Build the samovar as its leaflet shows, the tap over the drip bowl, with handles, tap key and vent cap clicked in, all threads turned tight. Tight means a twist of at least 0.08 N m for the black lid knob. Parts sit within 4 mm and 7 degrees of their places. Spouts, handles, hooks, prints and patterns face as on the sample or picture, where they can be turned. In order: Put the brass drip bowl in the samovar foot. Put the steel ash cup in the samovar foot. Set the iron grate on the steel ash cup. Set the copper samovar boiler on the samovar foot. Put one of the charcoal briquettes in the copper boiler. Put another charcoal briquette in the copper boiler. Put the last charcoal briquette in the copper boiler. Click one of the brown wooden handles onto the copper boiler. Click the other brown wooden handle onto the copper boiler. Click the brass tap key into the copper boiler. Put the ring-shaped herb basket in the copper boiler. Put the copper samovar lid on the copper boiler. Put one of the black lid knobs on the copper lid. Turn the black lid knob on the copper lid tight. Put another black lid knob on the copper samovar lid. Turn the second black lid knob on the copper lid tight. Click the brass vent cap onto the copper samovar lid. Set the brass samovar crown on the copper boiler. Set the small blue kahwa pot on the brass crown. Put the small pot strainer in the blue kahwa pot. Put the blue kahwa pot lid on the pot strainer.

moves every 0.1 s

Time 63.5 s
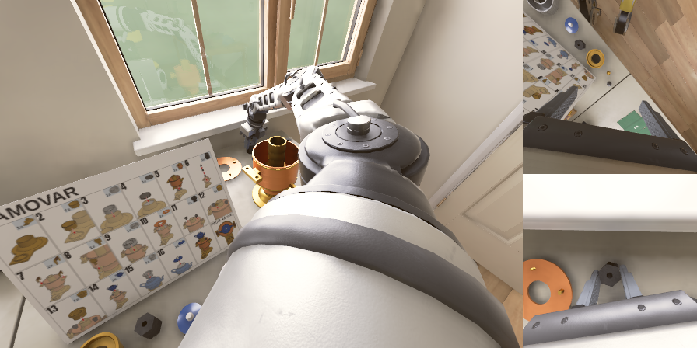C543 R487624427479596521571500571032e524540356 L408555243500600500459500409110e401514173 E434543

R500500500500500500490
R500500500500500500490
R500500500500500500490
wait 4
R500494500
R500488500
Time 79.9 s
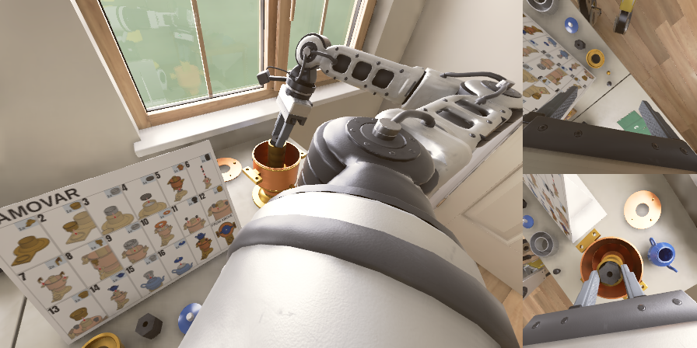C543 R510576364471596496485499599040e582536322 L408556243500600500459500409110e401514173 E434543

hold
hold
hold
hold
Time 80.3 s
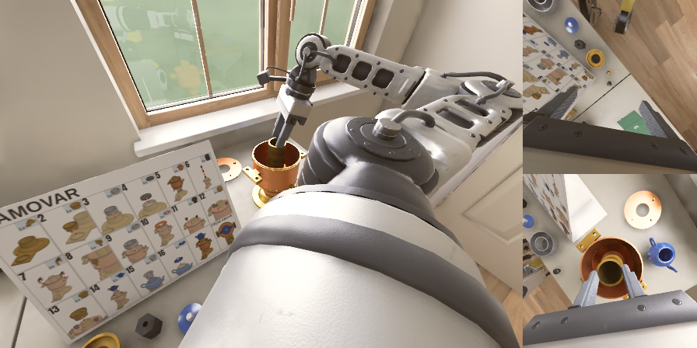C543 R510576364471596496485499599042e582536322 L408556243500600500459500409110e401514173 E434543

R499495500
R497490499
R491483497500500499500
R483479494500498498503
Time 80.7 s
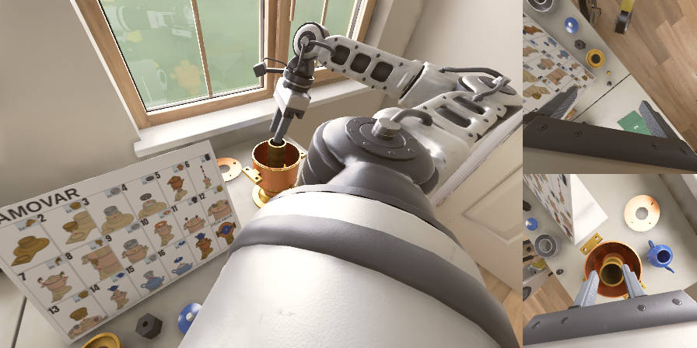C543 R507570363472596496485499599042e581535324 L408556243500600500459500409110e401514173 E434543

R471480489501497496500
R460484484501496495503e473496533
R452487479501495494500
R449489475501494493503
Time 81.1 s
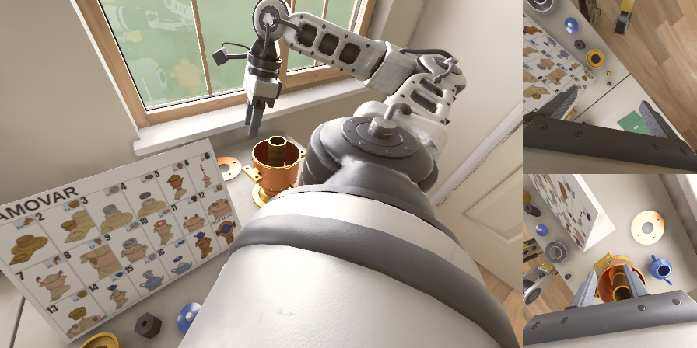C543 R489563355480598496478499598051e569532337 L408555243500600500459500409110e401514173 E434543

R450489471501494493500
R451490467502494493503
R453493464502494493500
R456497461502493493500
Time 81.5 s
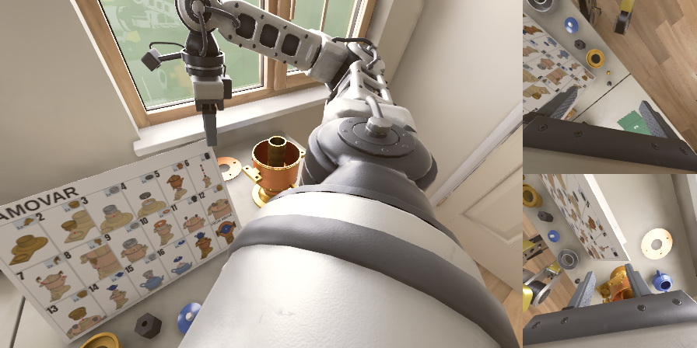C543 R471559343490599497470499596054e543530352 L408555243500600500459500409110e401513173 E434543

R459503457502493493500e434497514
R463508455502493493500e434497507
R467516454503494494500e438499501
R472524455503494494503e442504496
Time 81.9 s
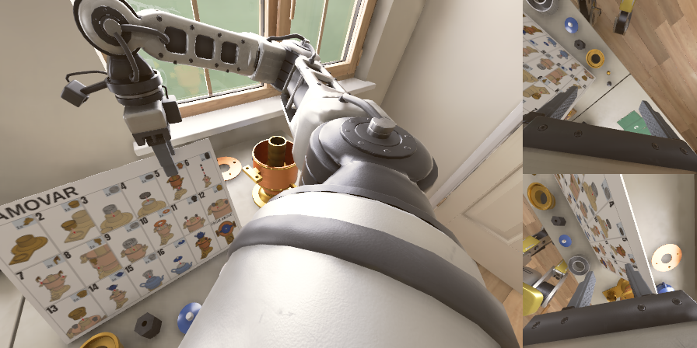C543 R453564321502600502460499592055e515529356 L408555243500600500459500409110e401514173 E434543

R477532456502494494500e447508492
R481537457502495495500e452510490
R484540458502495495500
R487540458502495495500
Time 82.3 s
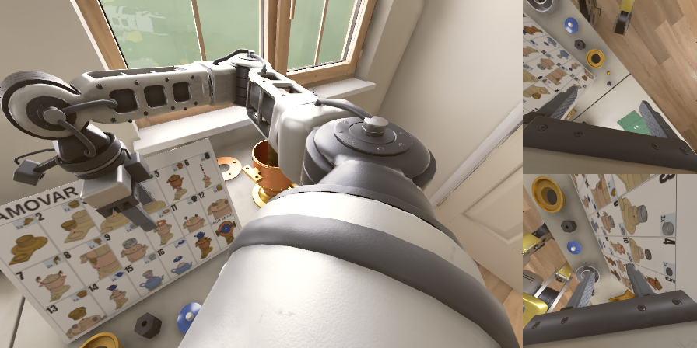C543 R446578305509599505454500589057e492533351 L408555243500600500459500409110e401513173 E434543

R489540457502496496500
R491540457502496496500
R493541458503496496500
R494541460502496497500
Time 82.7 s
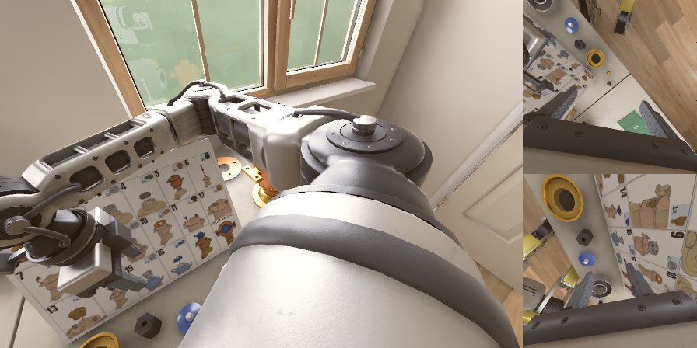C543 R441598284516598511447500585057e474542340 L408555243500600500459500409110e401513173 E434543

R496538464502496497500
R498533470502497497500
R499528477501498498500
R499523484500498499500
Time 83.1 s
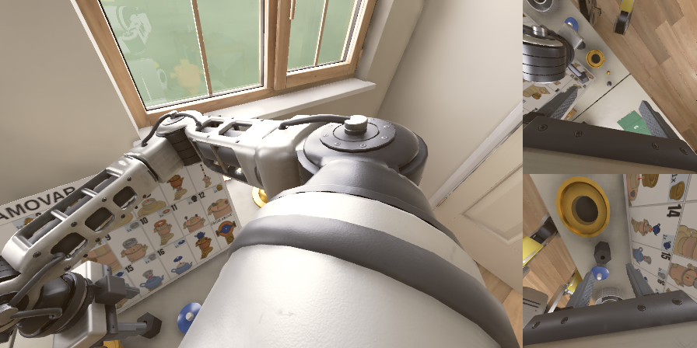C543 R440612272520597514444500583057e464551328 L408555243500600500459500409110e401513173 E434543

R500516490
R500509494
R500504498
hold
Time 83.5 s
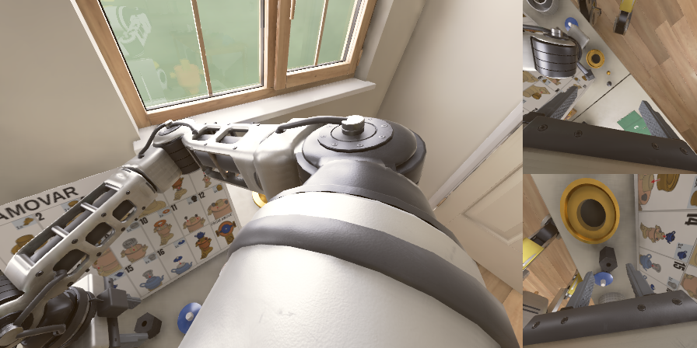C543 R440615270520597514443500582057e463553326 L408555243500600500459500409110e401513173 E434543

R500500500
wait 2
R501505500501499500500
R502511500501497500500
R501516500
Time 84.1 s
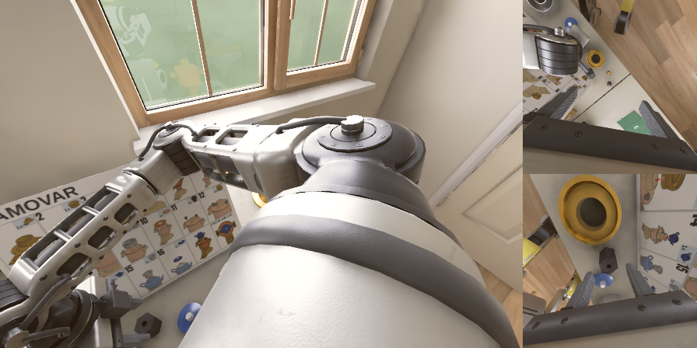C543 R441618270520597515442499581057e463554325 L408555243500600500459500409110e401513173 E434543

R501517500
R501515500
R500510500
R500505500
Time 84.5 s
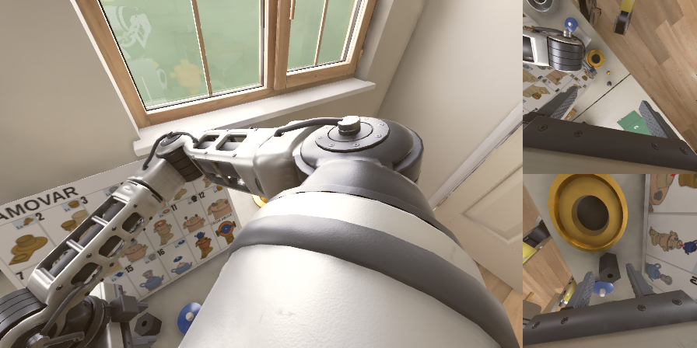C543 R441624270520597515441500581057e464557324 L408555243500600500459500409110e401513173 E434543

R500502500
hold
R500500500500500500460
R500500500500500500460
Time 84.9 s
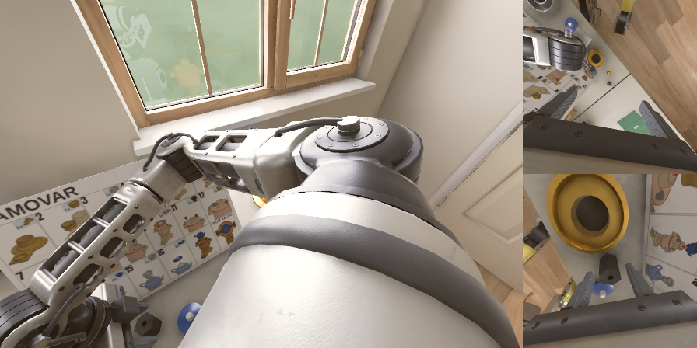C543 R441624270520597515441500581042e464558324 L408555243500600500459500409110e401513173 E434543

R500500500500500500460
R500500500500500500468
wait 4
R500495501
R501488502500501500500
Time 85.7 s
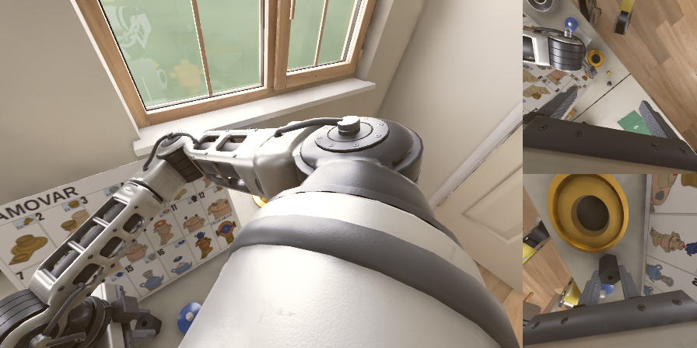C543 R441624270520597515441500581032e464557324 L408555243500600500459500409110e401513173 E434543

R504478506500504500500
R509470511500509499500
R517466521500517499500
R524465530500524500500
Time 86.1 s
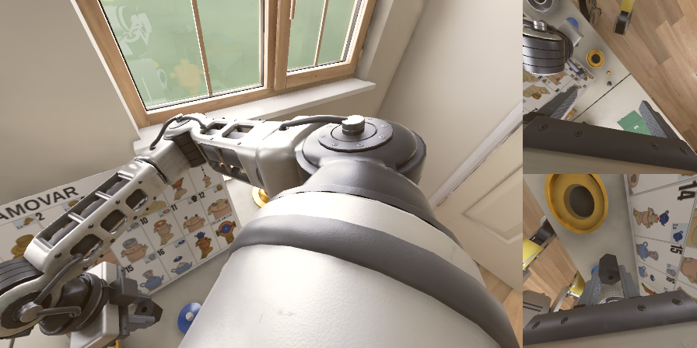C543 R445612275522597512453500588032e468552332 L408555243500600500459500409110e401513173 E434543

R527465535500528500500
R528467536500529499500
R528469537501530499500
R528471537501530499500
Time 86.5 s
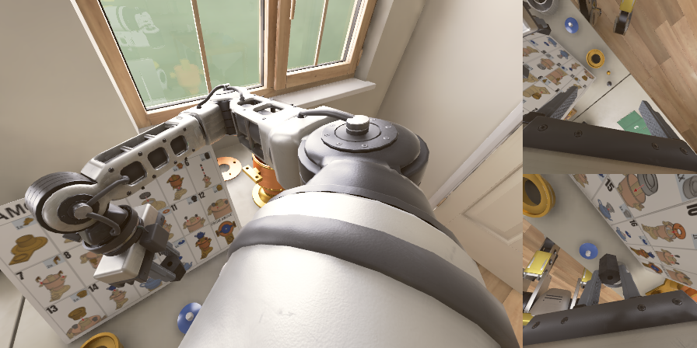C543 R456599289524597503489500599032e487545348 L408555243500600500459500409110e401513173 E434543

R528472536500529499500
R528473536500529499500
R528474537500529499500
R527475537500529500500
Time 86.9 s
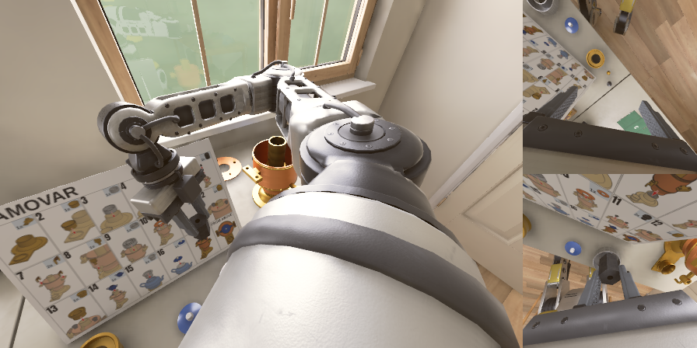C543 R469585307523597491538500592032e513537356 L408555243500600500459500409110e401513173 E434543

R527477537500529500500
R527478537501529499500
R526479537501529499500
R526479537500530500500
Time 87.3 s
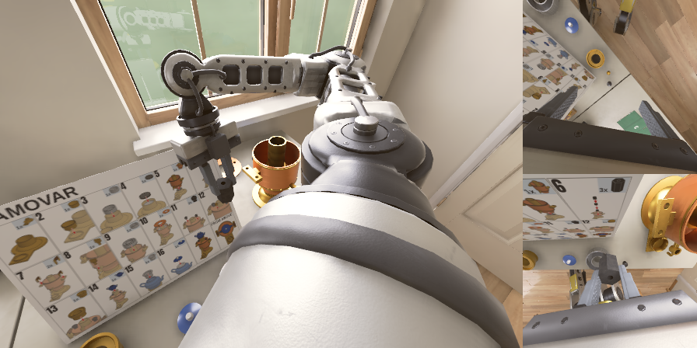C543 R481576322517597482574499567032e540532354 L408555243500600500459500409110e401513173 E434543

R526479537500530500500
R526479537500529499500
R526479538500529499500
R526480538501529500500e527500484
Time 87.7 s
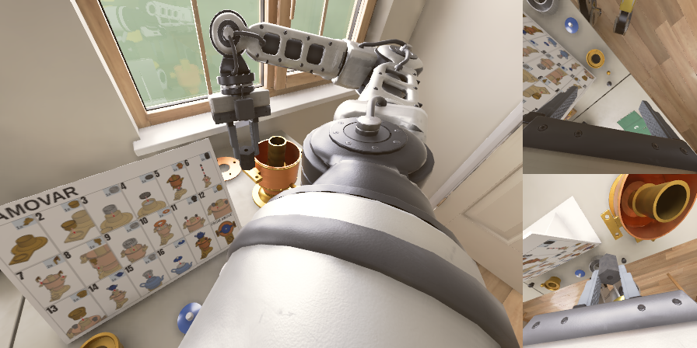C543 R492566339507597476596500528032e558529346 L408555243500600500459500409110e401513173 E434543

R526482537501528500500
R525486537500528499500e520496485
R523492534500526499500e518487485
R520497529500522500500e515484486
